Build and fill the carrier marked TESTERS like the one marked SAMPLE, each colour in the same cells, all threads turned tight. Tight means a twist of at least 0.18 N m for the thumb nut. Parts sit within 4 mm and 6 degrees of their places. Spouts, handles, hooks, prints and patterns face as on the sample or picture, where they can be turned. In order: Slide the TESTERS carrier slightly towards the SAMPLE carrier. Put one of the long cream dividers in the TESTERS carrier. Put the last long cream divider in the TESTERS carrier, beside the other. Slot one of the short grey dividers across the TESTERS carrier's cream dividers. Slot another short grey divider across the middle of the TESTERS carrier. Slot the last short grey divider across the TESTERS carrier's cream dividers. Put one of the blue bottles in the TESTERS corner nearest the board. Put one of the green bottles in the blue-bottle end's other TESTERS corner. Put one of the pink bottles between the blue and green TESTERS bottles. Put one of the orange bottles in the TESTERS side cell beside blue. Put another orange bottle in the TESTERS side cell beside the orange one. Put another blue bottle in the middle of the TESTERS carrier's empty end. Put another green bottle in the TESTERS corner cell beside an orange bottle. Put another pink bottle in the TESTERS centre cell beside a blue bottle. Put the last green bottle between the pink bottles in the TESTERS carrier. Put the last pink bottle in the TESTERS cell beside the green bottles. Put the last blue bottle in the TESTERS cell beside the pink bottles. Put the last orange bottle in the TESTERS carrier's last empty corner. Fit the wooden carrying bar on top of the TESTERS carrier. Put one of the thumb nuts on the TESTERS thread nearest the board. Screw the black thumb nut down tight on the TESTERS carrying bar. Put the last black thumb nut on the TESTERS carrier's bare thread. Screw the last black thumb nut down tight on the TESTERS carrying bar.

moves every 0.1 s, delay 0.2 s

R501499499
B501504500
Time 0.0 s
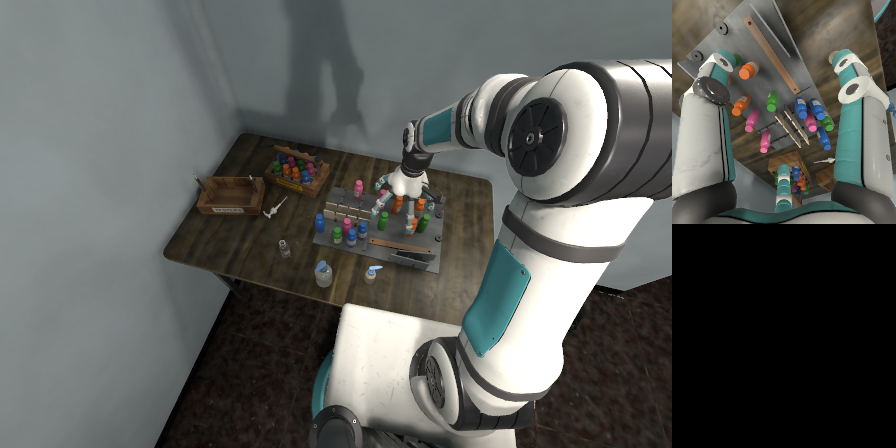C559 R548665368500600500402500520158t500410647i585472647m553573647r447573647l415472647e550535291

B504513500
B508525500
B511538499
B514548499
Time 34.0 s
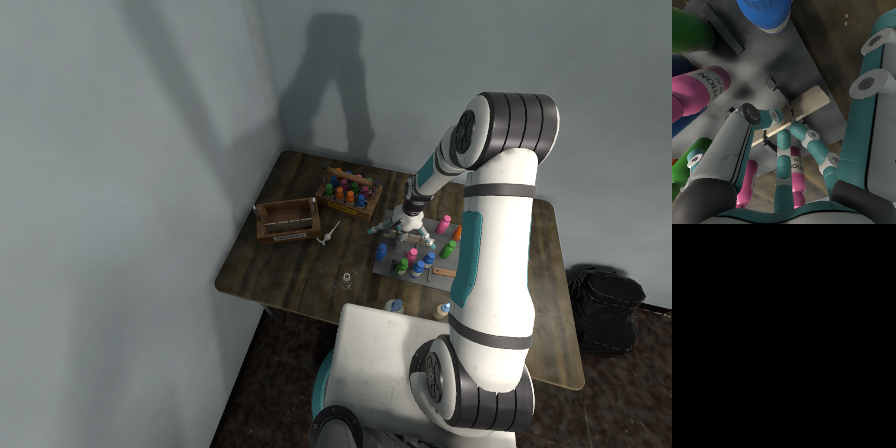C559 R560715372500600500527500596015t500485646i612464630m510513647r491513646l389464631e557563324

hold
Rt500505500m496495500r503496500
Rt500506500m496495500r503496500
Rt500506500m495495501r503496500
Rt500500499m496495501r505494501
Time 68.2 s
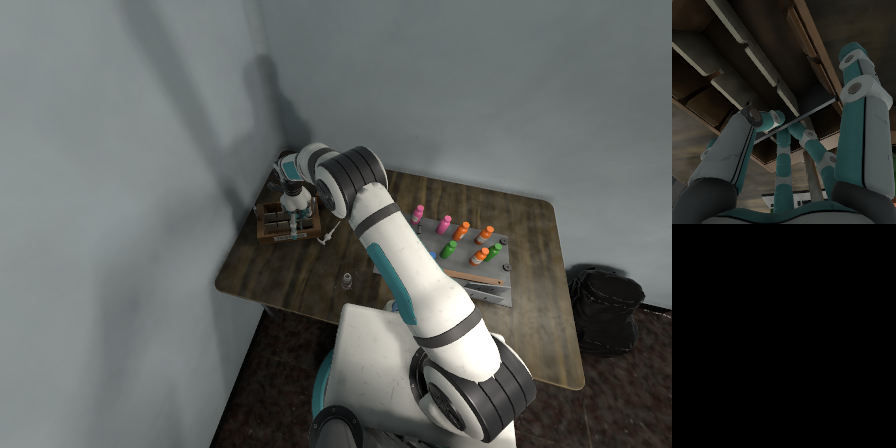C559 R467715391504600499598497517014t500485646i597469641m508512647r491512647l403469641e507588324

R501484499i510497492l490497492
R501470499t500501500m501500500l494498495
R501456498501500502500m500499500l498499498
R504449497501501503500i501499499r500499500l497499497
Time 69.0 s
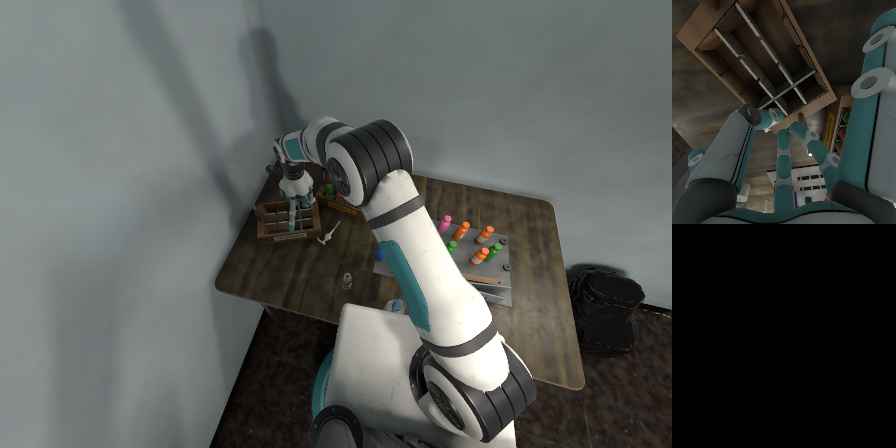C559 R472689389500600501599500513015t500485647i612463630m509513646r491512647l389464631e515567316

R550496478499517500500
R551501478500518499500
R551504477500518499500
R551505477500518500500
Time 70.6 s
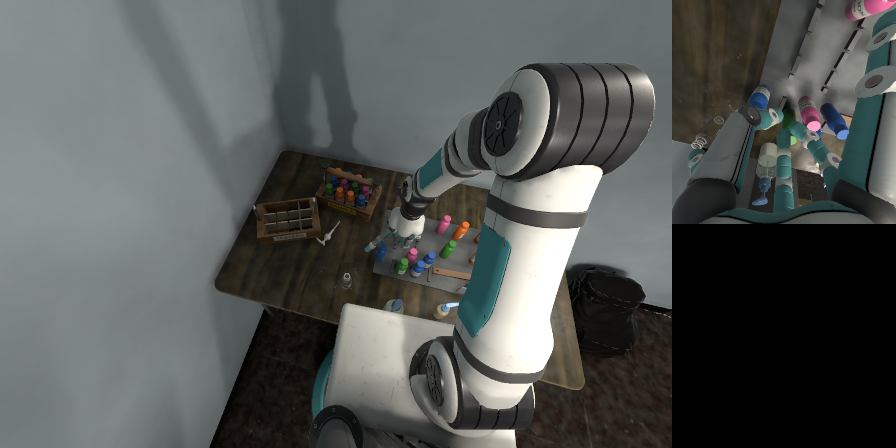C559 R557694352499600500561501421015t500485647i613464629m509512646r491512647l389464631e555542302

R550505477500518499500
R551505478500518499500
R551505478500518499500
R551505478499518499500
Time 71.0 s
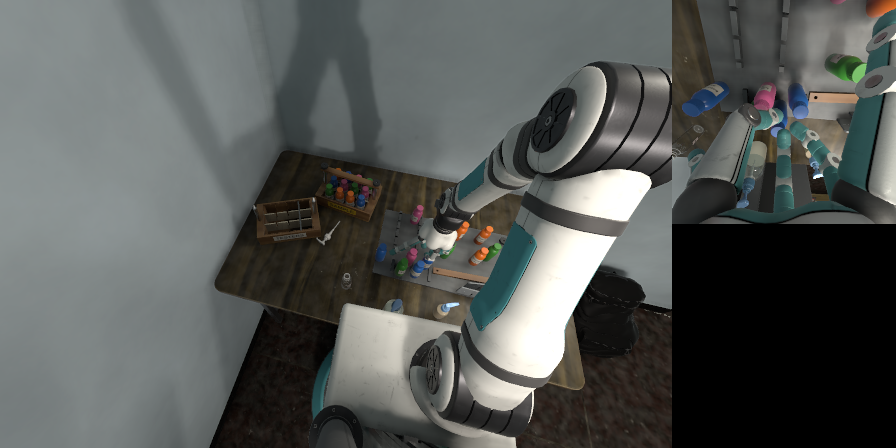C559 R578696343500600501537501407015t500485647i613464629m509512646r491512647l389464631e566542300

R551505478498517499500
R551505478497517499500
R551505478495518499500
R550505479494517499500
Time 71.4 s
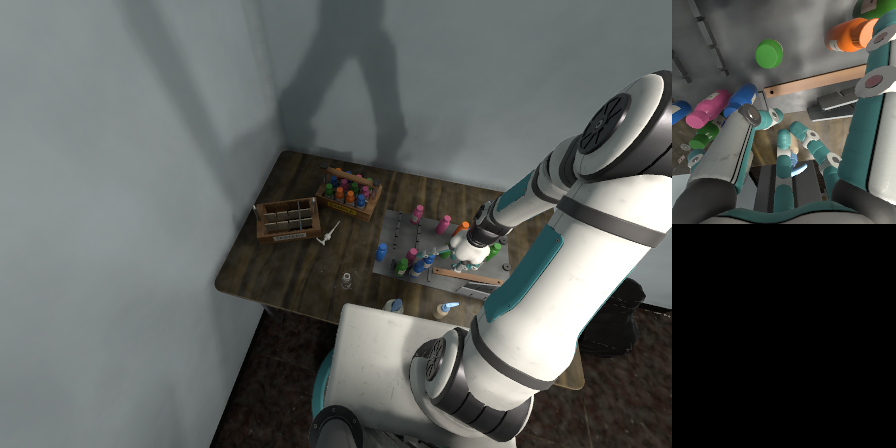C559 R597698335500600499515499401015t500485647i613464629m509512646r491512647l389464631e575543298

R549506480493514499500
R546509481493510500500
R535515486495506500500
R521518491497502499500
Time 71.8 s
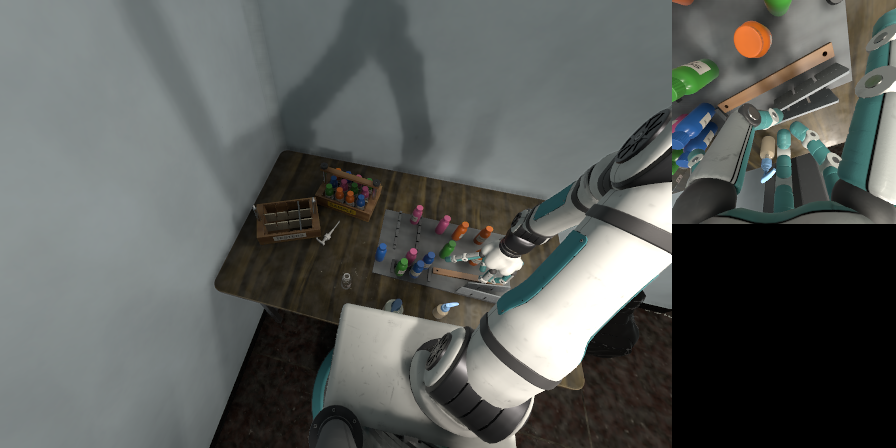C559 R620702325498599489491489401015t500485647i613464629m509512646r491512647l389464631e590549297

R509512496498500499500
hold
hold
hold
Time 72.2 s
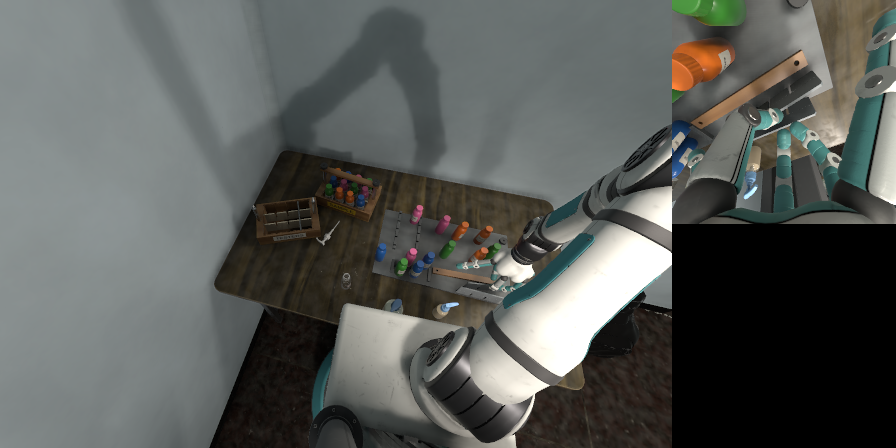C559 R626707322498599486488486402015t500485647i613464629m509512646r491512647l389464631e596554298

hold
hold
R499500500
hold
R499499500
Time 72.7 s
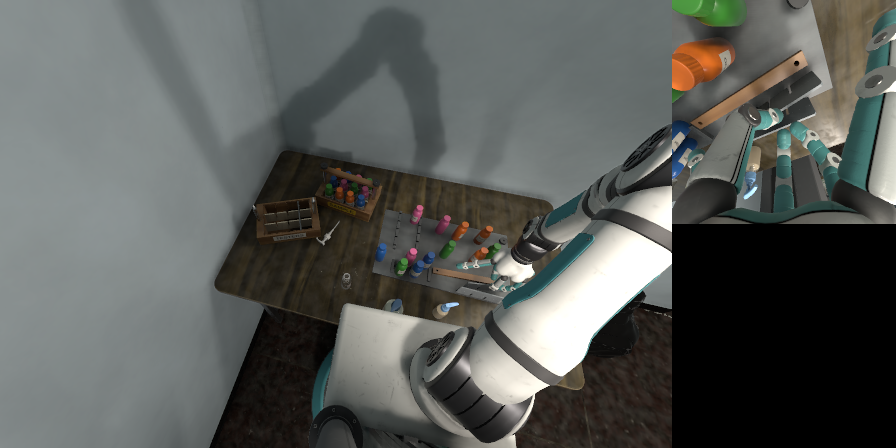C559 R626707323498599486489486402015t500485647i613464629m509512646r491512647l389464631e595554299

hold
hold
R499501499
R499509499
R499517499
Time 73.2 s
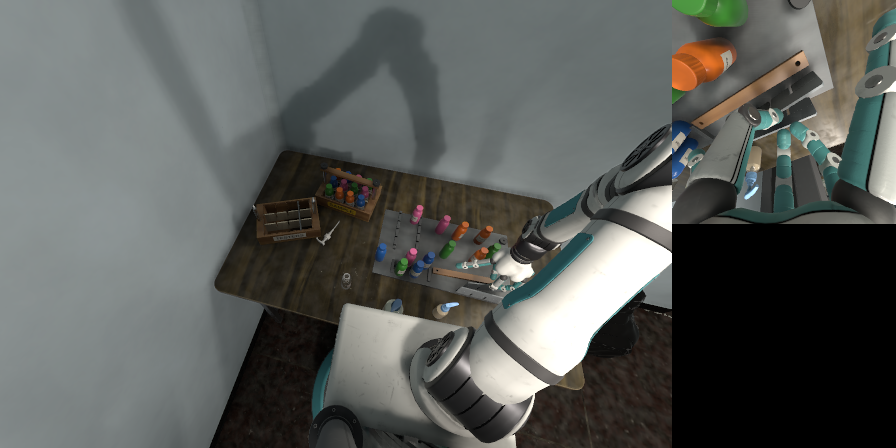C559 R626707323498599486489486402015t500485647i613464629m509512646r491512647l389464631e595554299

R499520499
R500517499
R500509499
hold
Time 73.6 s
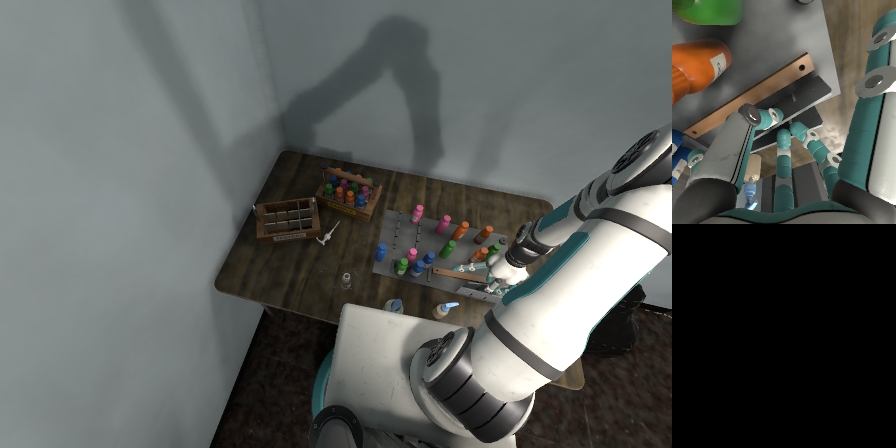C559 R626715323498599486489486402015t500485647i613464629m509512646r491512647l389464631e599559302

hold
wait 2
Rt500504500m498498500r502497500l498499498
Rt500505500m497496500r503496500
Rt500505500r503496500
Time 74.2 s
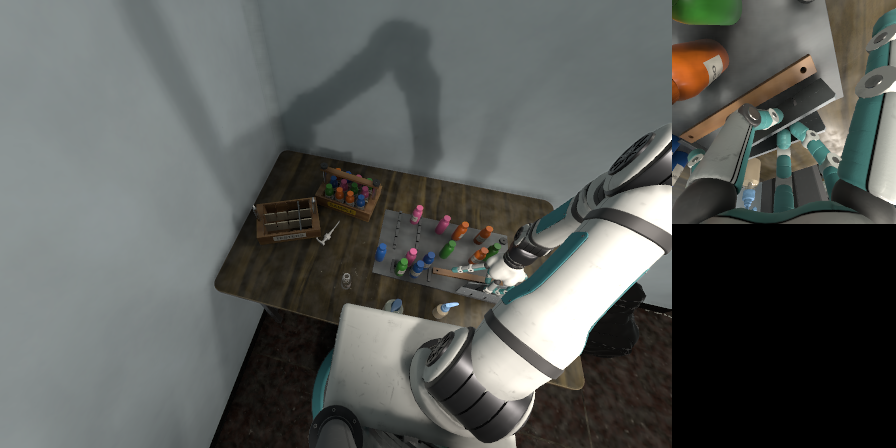C559 R626716323498599486489486402015t500485647i613464629m509512646r491512647l389464631e599560303

Rt500505500m497496500r504496500
Rt500505500m497496500r504496500
Rm496495500r505494502
Rt500503498m497497498r503497497
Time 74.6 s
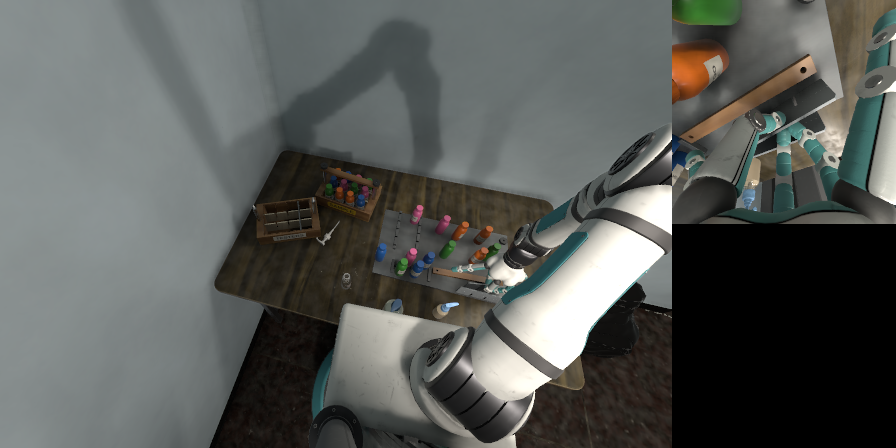C559 R626716323498599486489486402005t500491647i613464629m507509648r493508648l387463629e599560303

Rt500508494i496501503m495494494r506493493l502501502
Rt500513491i494502505m492490491r508489489l505502505
Rt500515490i494502505m491489491r509488489l508503507
R500493499501500500500t500513492i494502505l508502506
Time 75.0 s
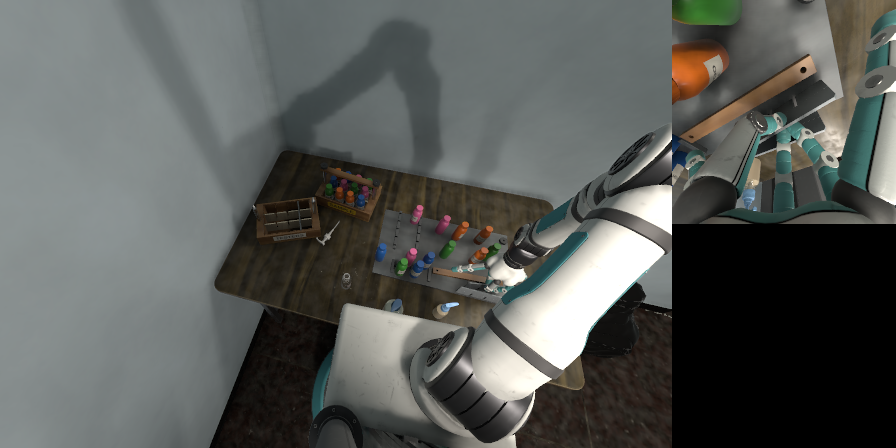C559 R626716323498599486489486402002t500492646i610465632m506508647r494508648l389464631e599560303

R500481499502500500500i494502505r509489491l507502505
R496466500505499499500i494502505l506502505
R489454502511497499500i494502504l506502504
R479452506512494499500i493502504l506502504
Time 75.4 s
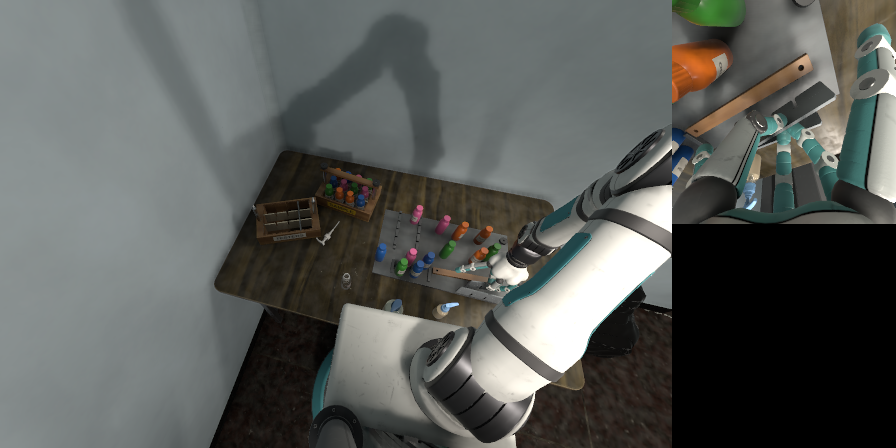C559 R625708323499599490489490401002t500493646i603467637m506507646r494507647l398467638e595553298

R468457510506491500500i493502504
R459466515501488500500i493502504l504501502
R454474518500486500500i493502504l504501502
R451481519500485501500
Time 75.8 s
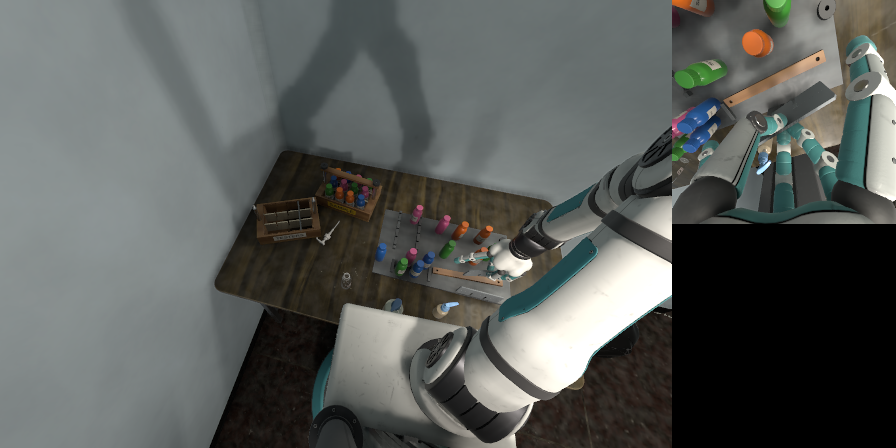C559 R613690328501600500502500400002t500493646i595469642m506507646r494507647l404469642e580539288

R449486519500484501500i496501502l504501502
R449489519500484501500
R448491519500484501500
R448492520500484501500r508490492l502501501
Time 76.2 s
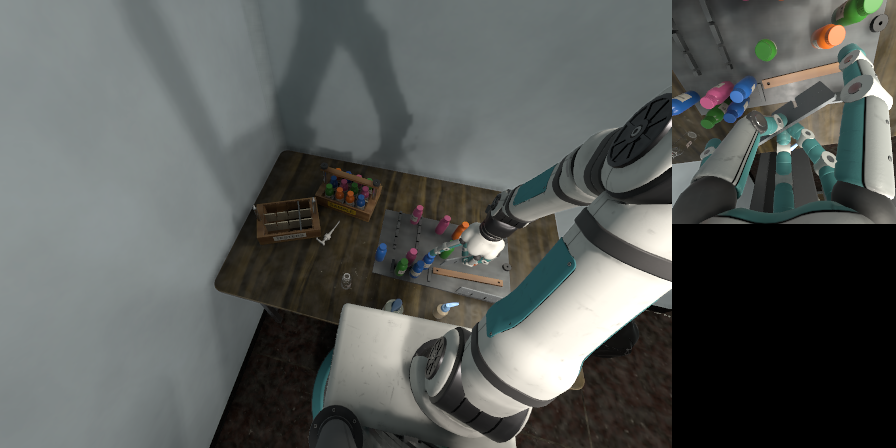C559 R592683336501600500525500403002t500493646i590471645m506507646r494507647l408470644e567535287

R448493520500484501500
R448493520500484501500
R448493520500484501500
R448493520500484501500
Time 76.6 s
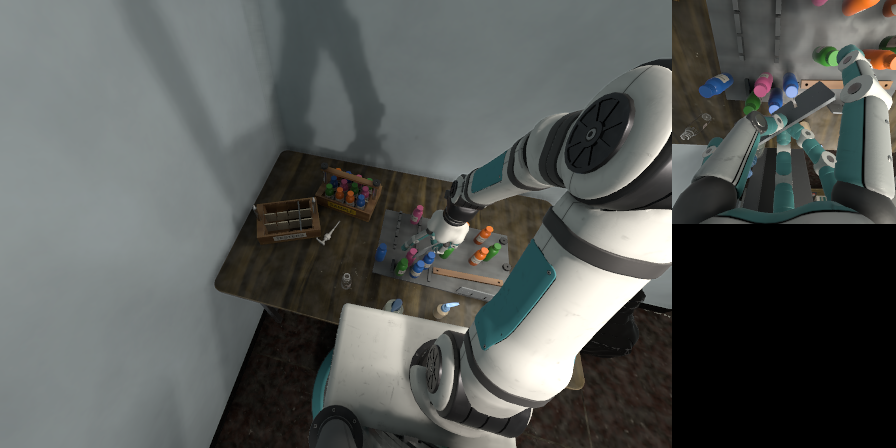C559 R569680345501600500547500412002t500493646i590471645m506508646r494508647l410471645e558534288

R448493520500484501500
R448493520500484501500
R448492520500484501500
R448492520500484501500
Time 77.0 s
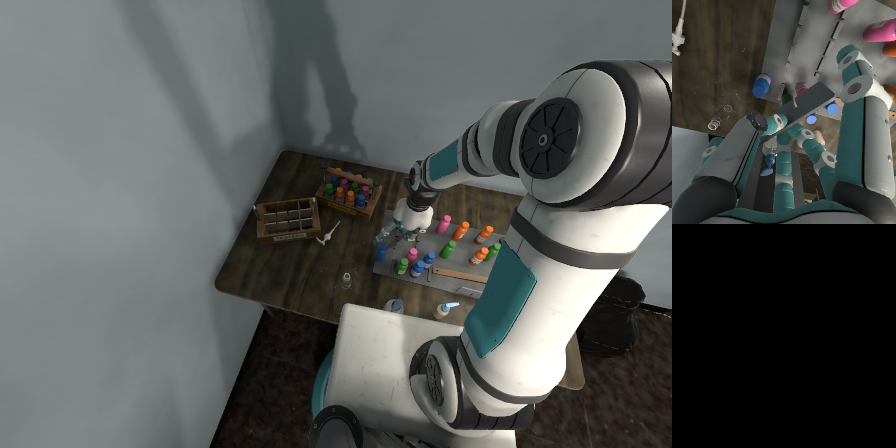C559 R550678353501600500564500423002t500493646i590471645m506508646r494508647l410471645e552534289

R449493520500484501500
R449493520501484501500
R449492520501484501500
R448492519500484500500
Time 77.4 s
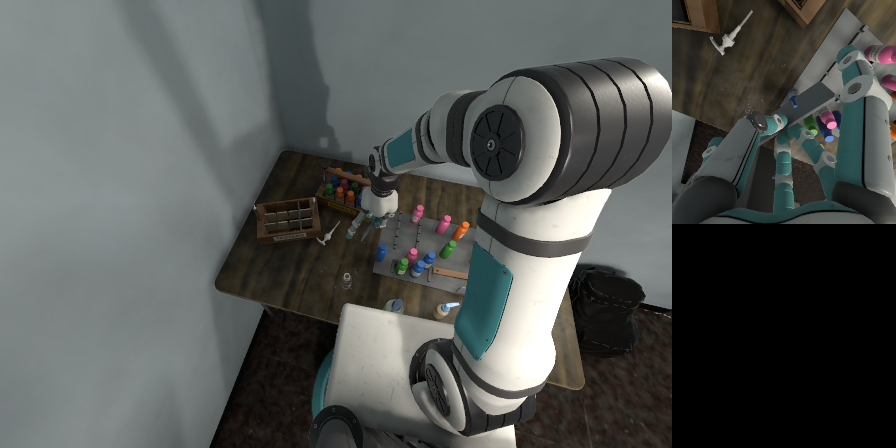C559 R524674363501600500582500443002t500493646i590471645m506508646r494508647l410471645e541538294

R448493519500485500500
R449495520500485501500
R449496520500484501500t500513492m491489491r508491493l501500500
R449498519500484501500
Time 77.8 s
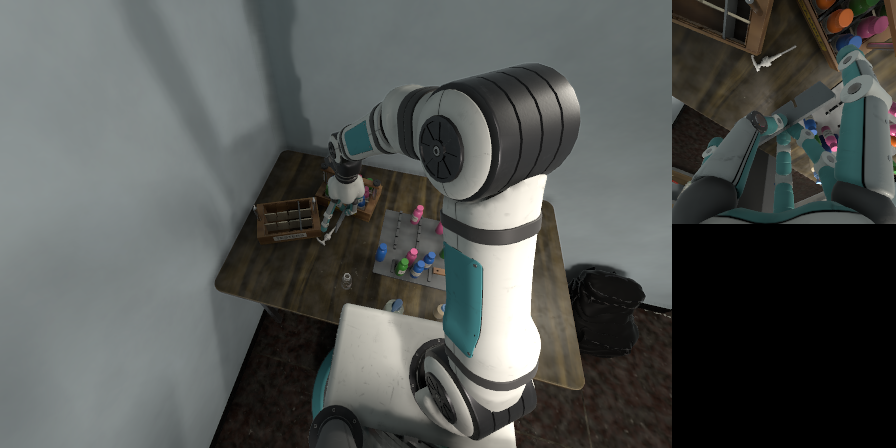C559 R502672371501600500593499464002t500493646i590471645m506508646r494508647l410471645e532543300

R448501519501484501500
R449506519501484501500
R450511519500484501500
R453518518500485501500
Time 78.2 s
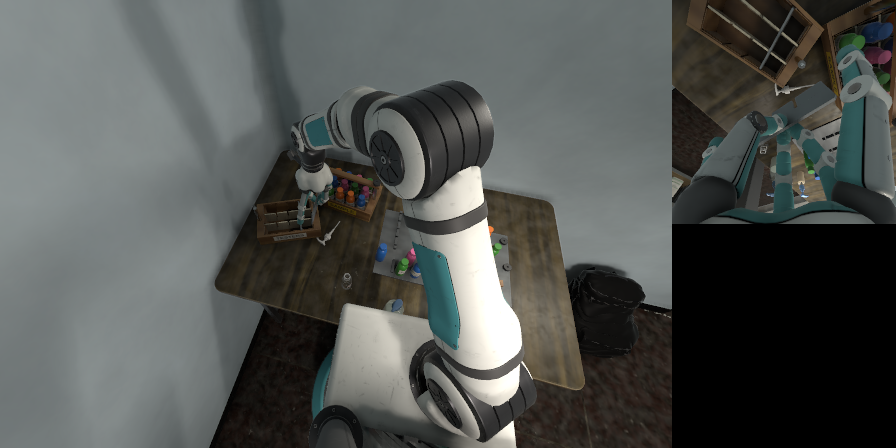C559 R480673380501600500599499487002t500493646i590471645m506508646r494508647l411471645e521552307

R456526517501486501500
R463534513501487501500
R472541510500490500500
R483541506500494500500
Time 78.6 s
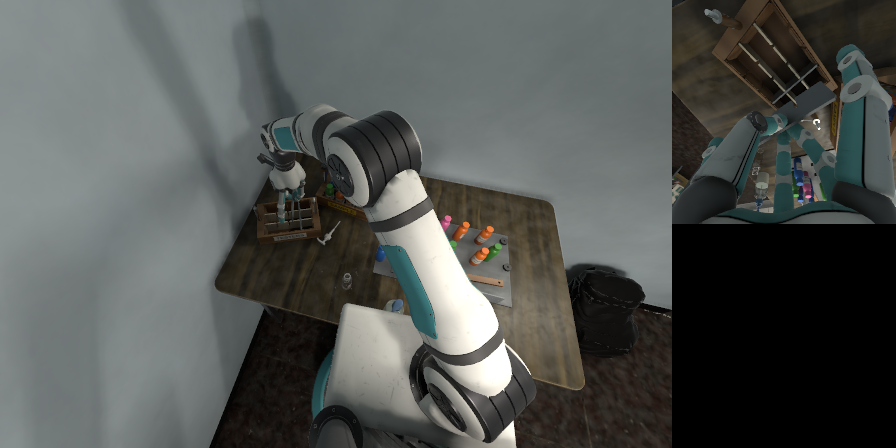C559 R461684388500600500600500509002t500493646i590471645m506508646r494508647l411471645e510568315

R492536503501497501500
R498524500
R501510499
hold
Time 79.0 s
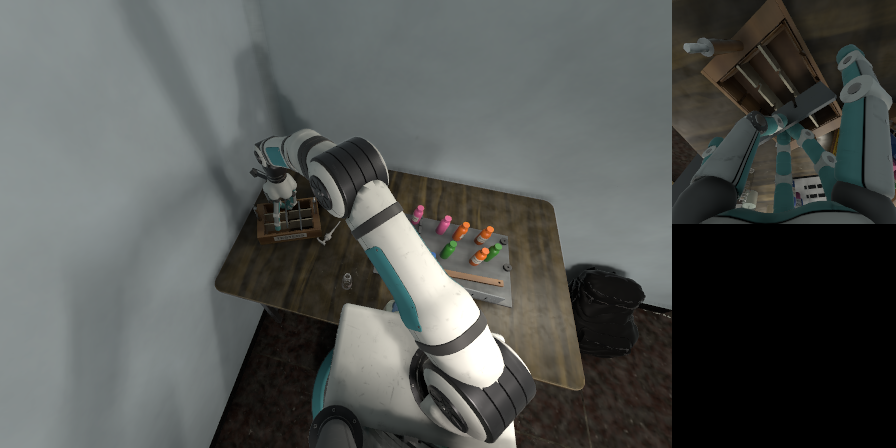C559 R456699390500600500599500515002t500493646i590471645m506508646r494508647l411471645e505581319

hold
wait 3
R501498498
hold
R501498499t499513492m490489491r508492494
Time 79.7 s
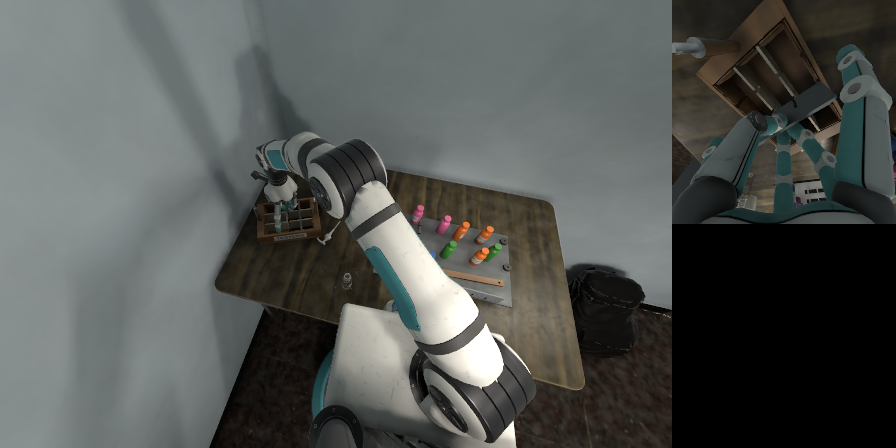C559 R456700390500600500599500515002t500493646i590471645m506508646r494508647l411471645e505581319

hold
hold
hold
R502501499499499500500
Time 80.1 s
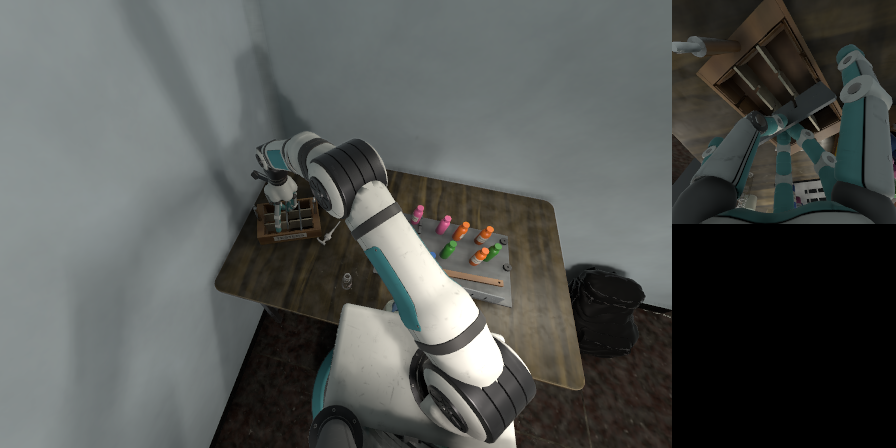C559 R456700390500600500599500515002t500493646i590471645m506508646r494508648l411471645e505581319

R502503499
R503505499499500500500
R502504499499500500500
R502504499499500500500
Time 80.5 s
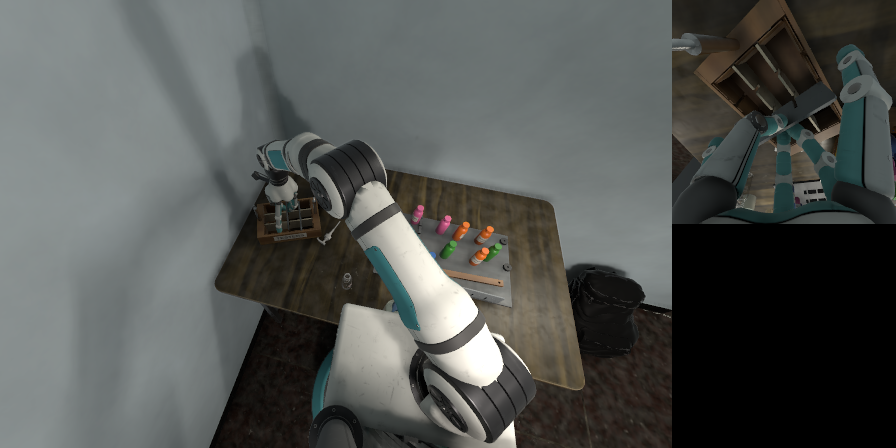C559 R456701390500600499599500515002t500493646i590471645m506508646r494508648l411471645e505582320

R501505499t499513492m490488491
R501504500
R500502502t499513492
R500502501502500500500t499513491
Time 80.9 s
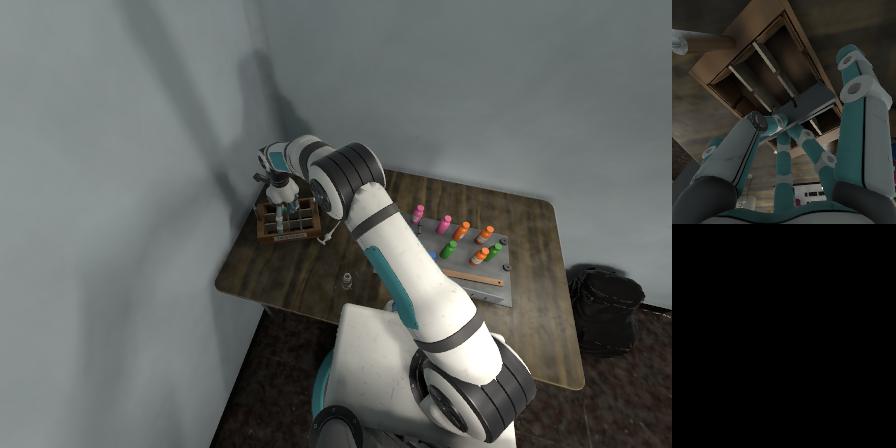C559 R457704390500600498599500515002t500493646i590471645m506508647r494508648l411471645e505584321

R501504498503500500500t499513491
R501504496504500501500t499513491
R500503497503500501500t499513492m490487490
R500502497502500500500t499513492
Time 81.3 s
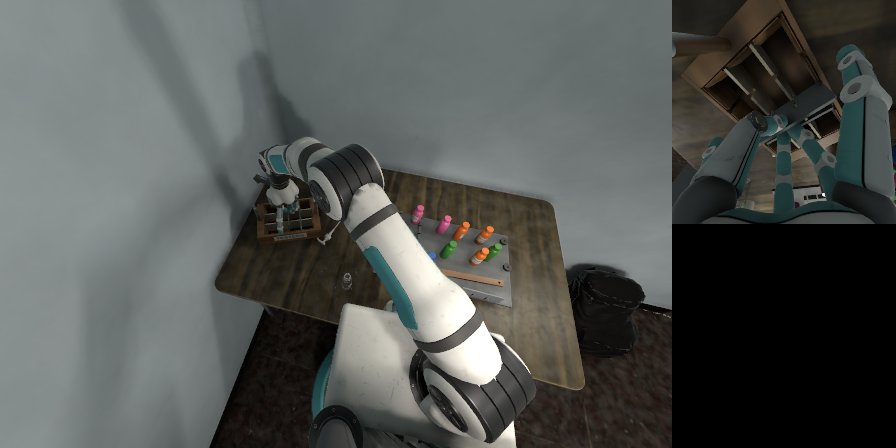C559 R456705390500600501599500515002t500494645i590471645m506508647r494508648l411471645e505584321

R499503497502500500500t499513492
R499504498t499513492
R500504498t499513492
R501504499t498513492
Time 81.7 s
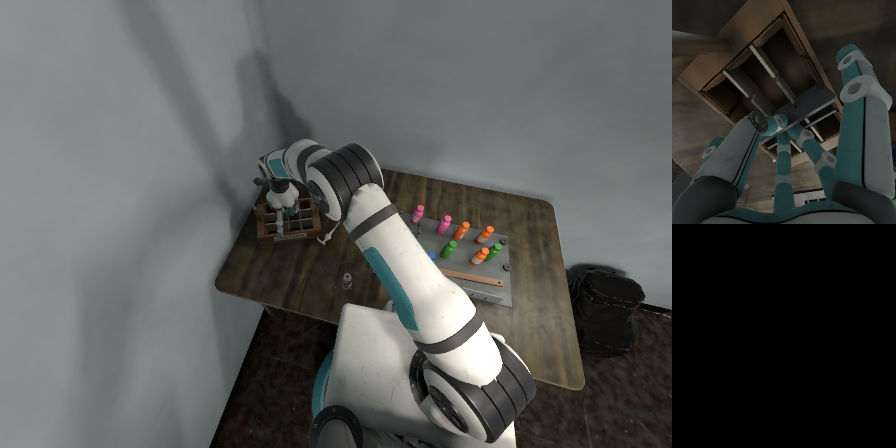C559 R456708389500600504599500515002t500493646i590471645m506508647r494508648l411471645e504584320

R501504499t498513492
R501505499t498513492
R501505499t498513492r509492494
R501505499t498513492
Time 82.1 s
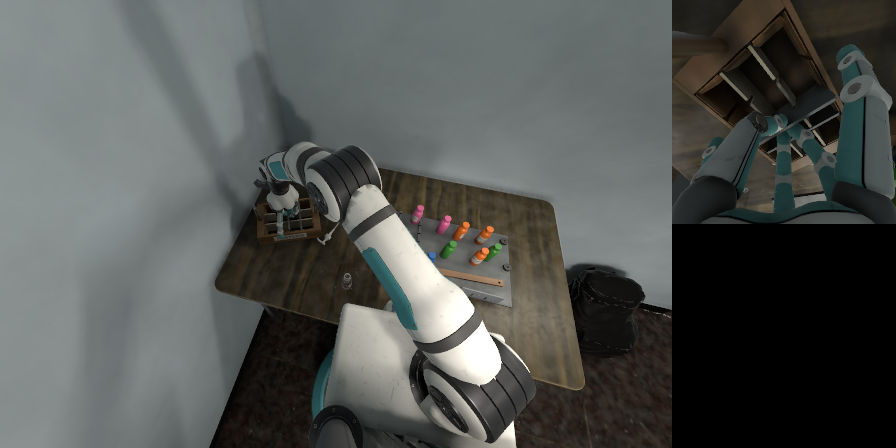C559 R456710389500600504599500515002t500493646i590471645m506508647r494508648l411471645e504585320

R501504499t498513492
R501504499t498513492
R501505499t498513491
R501505499t498513491
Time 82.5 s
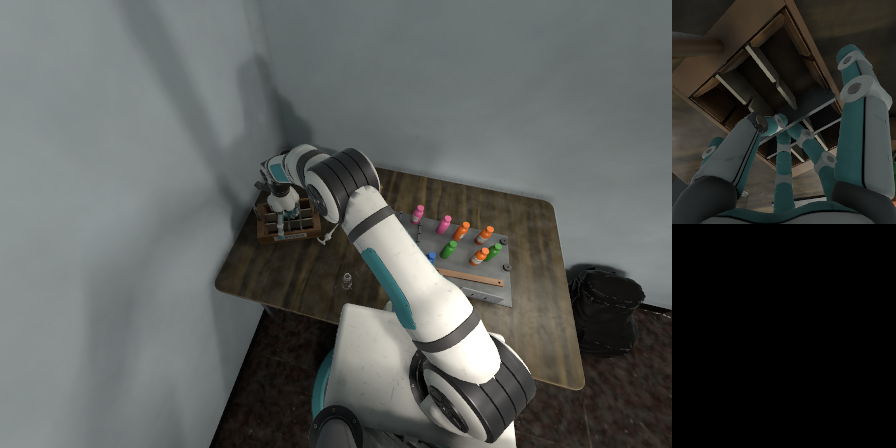C559 R456712389500600504599500515002t500493646i590471645m506508647r494508648l411471645e503587321

R501505499t498513491
R502505499t498513492
R502504499t499513492m491488491r509488491
R501502499t499513492
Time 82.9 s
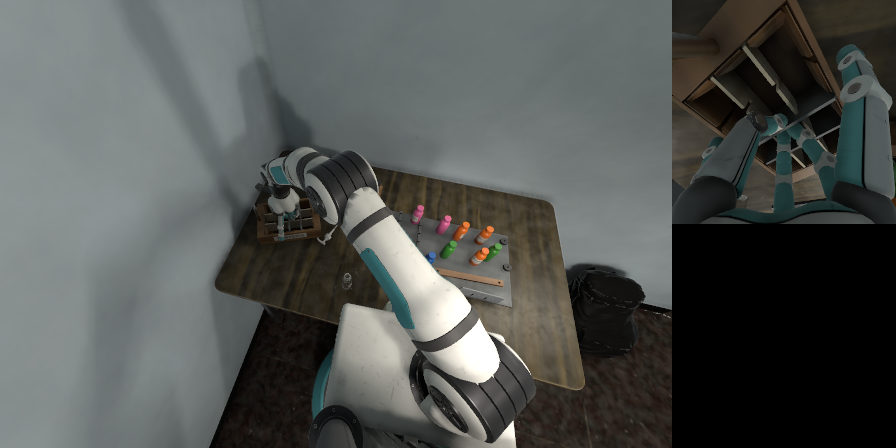C559 R456715390500600504599500515002t500493646i590471645m506508646r494508648l411471645e503589322

R501501499t498514491m490488491
Rt498514491
Rt498514491r510489491
Rt498514491
Rt499511493m492491493r508491493
Rt500504498m497496498r503497498
Rt500499500m500501500r499500500
Rr500501500
Rm500501500r500501500
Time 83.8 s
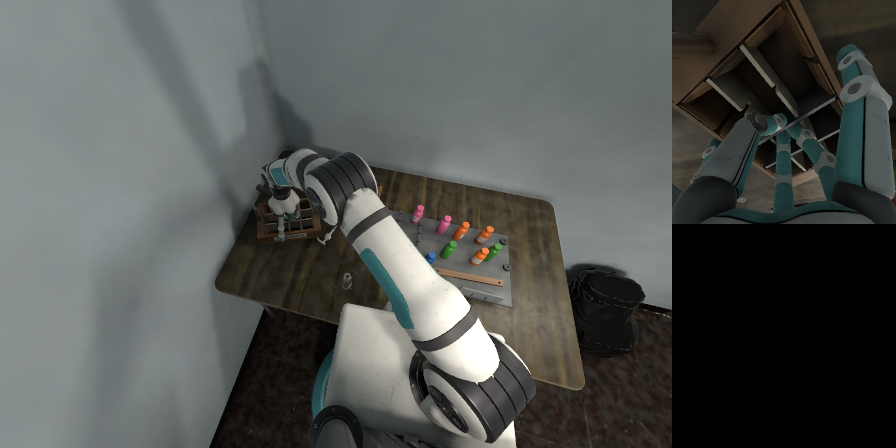C559 R456716390500600504599500515005t500491647i590471645m507508647r493508648l411471645e503590322

Rt500500499m500501499r499501499
Rt500498499m501502499r498502499
Rt500494499i507498497m503504499r496506499l493498497
Rt500493500i513496492m502503500l487496492
Rt500496500i517494489m502503501r495507500l487496492
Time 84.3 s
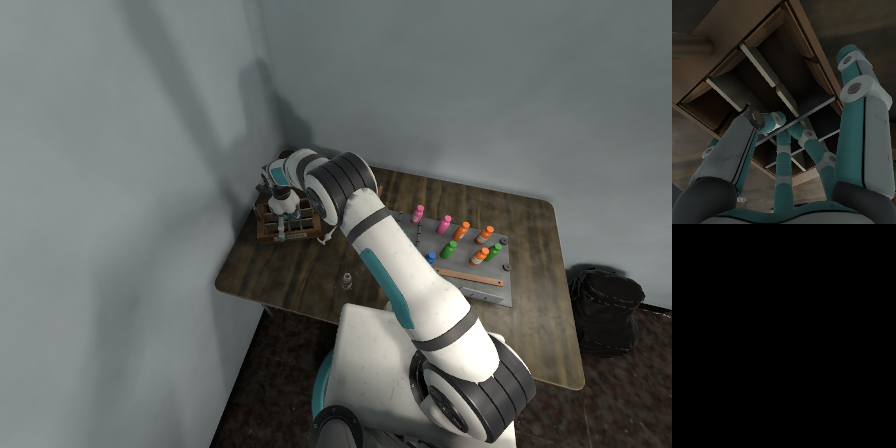C559 R456716390500600504599500515007t500488646i591470644m507509646r493509646l410470645e503590322

R501498498t500499501i515495489m502503502l487496491
R502487498i511496491m502503502r495506502l490497493
R503473498499500500500m502503502r495505503l492497494
R508459496498498500500i504499497m501501500r498501502l494498495
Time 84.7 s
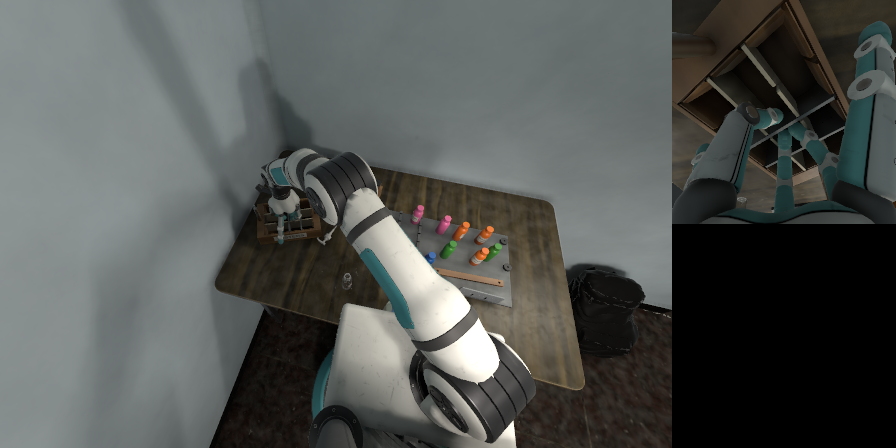C559 R456714389500600504599500515016t500484646i609464633m509512647r491514645l394465635e503588321

R515453493497494500500m500499500r501498501l496499496
R527457488498490500500r502496500
R538466483499487500500
R545477479499486499500
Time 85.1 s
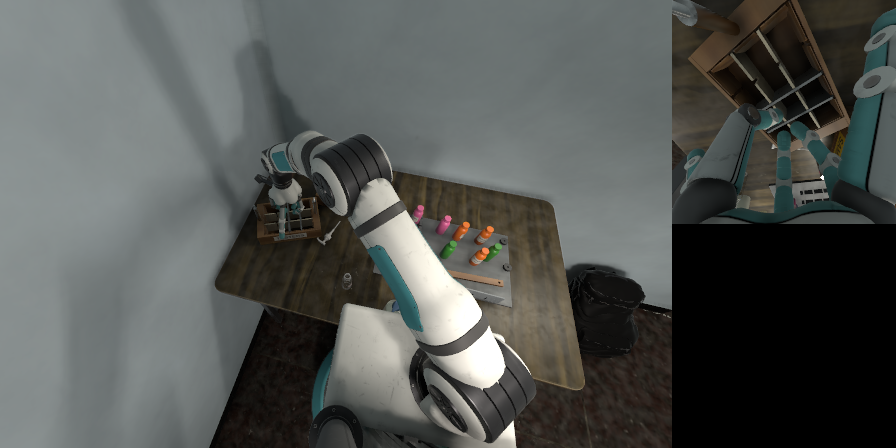C559 R462697387500600501597500524017t500484647i613463629m510513647r489514647l389464630e509573317

R548485477499485499500r501499500
R550493477500485500500l499500500
R550497477500485500500
R550499477500485499500
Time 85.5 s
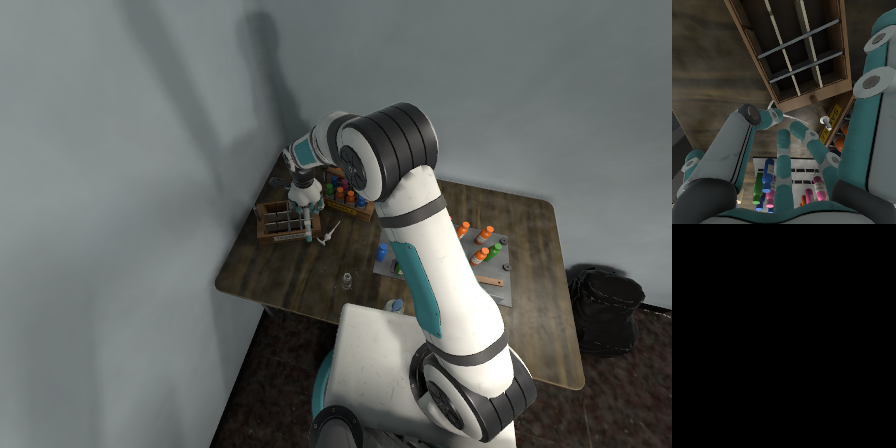C559 R482690378499600501590500544015t500484647i613463629m509512647r491512647l387464629e519558312

R550500477500485499500
R551501477499485500500
R551502477499485500500
R551501477500485499500
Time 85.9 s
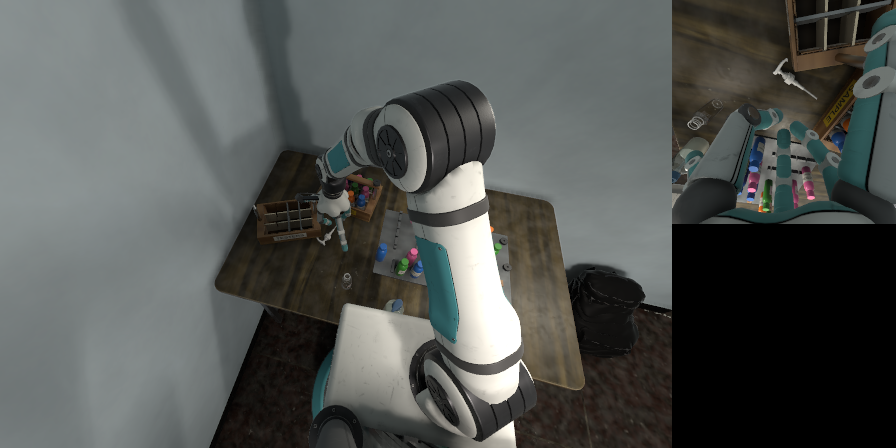C559 R503691368499600500578500563015t500484647i613463629m509512647r491512647l387464629e529549308

R550501477500485499500
R550501477500486499500
R551502477500486500500
R551501477500485500500
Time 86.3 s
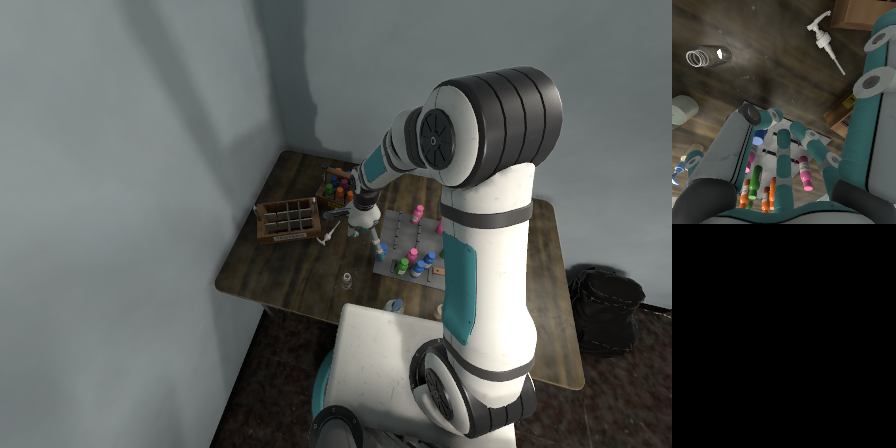C559 R525692359500600500562500578015t500484647i613463629m509512647r491512647l387464629e539544304

R550501476500485499500
R550501476500485499500
R550502477500485499500
R551502477500487499500
